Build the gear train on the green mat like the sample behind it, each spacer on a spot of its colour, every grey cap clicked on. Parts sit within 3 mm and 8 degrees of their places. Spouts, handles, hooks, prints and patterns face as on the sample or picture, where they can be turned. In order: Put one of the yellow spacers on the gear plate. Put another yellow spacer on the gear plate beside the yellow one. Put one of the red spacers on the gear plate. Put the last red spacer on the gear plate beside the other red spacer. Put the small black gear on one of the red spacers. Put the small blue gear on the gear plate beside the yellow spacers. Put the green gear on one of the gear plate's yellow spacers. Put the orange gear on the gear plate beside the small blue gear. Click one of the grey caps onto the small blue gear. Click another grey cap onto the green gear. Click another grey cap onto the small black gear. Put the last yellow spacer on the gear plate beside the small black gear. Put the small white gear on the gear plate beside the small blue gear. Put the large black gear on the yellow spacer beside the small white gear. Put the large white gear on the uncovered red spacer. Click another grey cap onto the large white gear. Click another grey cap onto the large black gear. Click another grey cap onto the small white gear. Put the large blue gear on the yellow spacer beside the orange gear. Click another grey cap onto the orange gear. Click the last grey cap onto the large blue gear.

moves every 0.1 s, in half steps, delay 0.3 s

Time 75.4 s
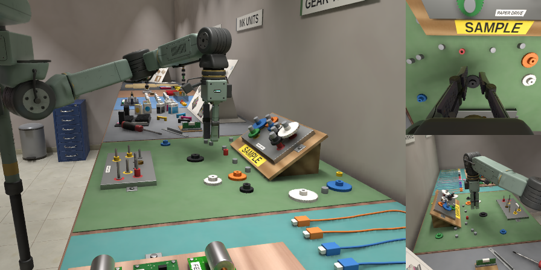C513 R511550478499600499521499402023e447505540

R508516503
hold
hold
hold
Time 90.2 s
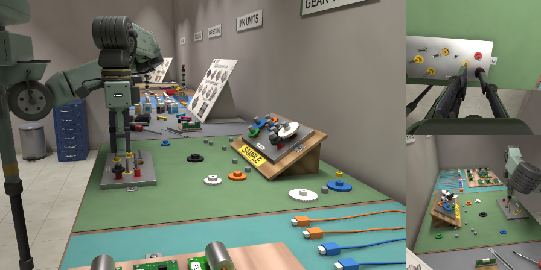C513 R455546438500600499532499405026e450497530

R520508601502464501500
R519506603500462500500
R519506603500462500500e418508563
R519506600502464501500e423508554
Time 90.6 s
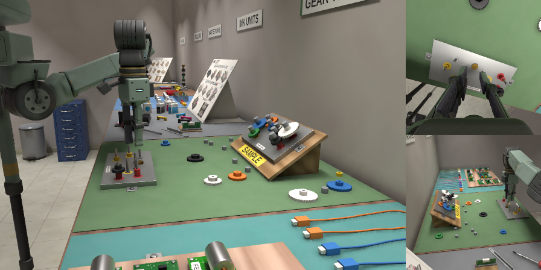C513 R459548459500600499556499417026e436500548

R521506600503464500500
R520508601503462500500
R519508603502462501500
R520508601500464500500
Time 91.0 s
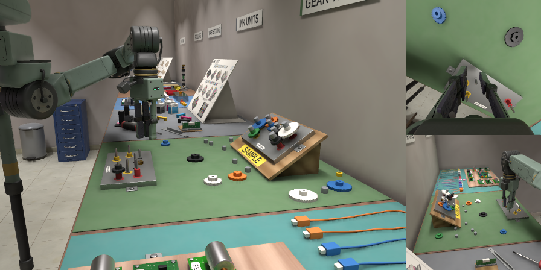C513 R464549483500600499578500438026e420503561

R519512596501466498500
R515516585503468500500
R510522556502480501500
R504522524
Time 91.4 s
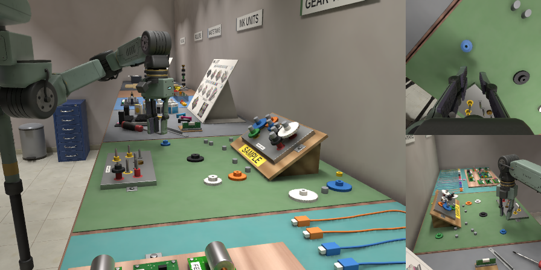C513 R468550501500600499591500458026e406507568

R501514506
R502504501
hold
R501500498
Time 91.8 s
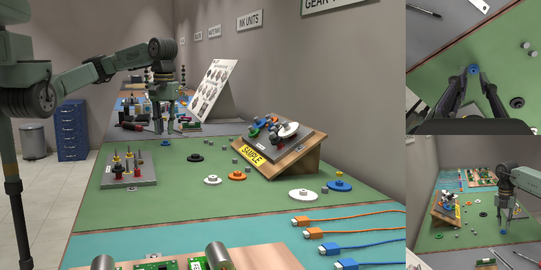C513 R469555512499600499595500469026e402509569

hold
hold
hold
R501516498
R501532498500500500495
